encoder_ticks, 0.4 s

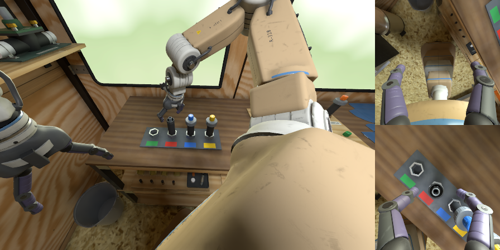R joints -38 135 33 125 -55 -4 -99, 417 -370 153, 36 -9 -93, -22 -98 1, 75, tips 0 -46 146, 0 45 146. L joints 135 -12 -107 81 -71 45 -86, 347 -2 253, 0 0 -100, 0 -100 0, 126, tips 0 75 146, 0 -74 147. Torso joints 429. Base. Head -52 45. Camera 78 -67 540, 43 -56 -71, -79 -62 0
1617,3586,2427,3467,1427,1998,921,75,0,-46,146,0,45,146,3584,1916,835,2967,1241,2560,1069,126,0,75,146,0,-74,147,429,0,0,2048,1457,2561

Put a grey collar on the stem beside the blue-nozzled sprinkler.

1787,3482,2382,3516,1305,2100,925,75,0,-46,146,0,46,146,3585,1915,835,2966,1240,2561,1068,126,0,75,146,0,-74,147,428,0,0,2048,1457,2560
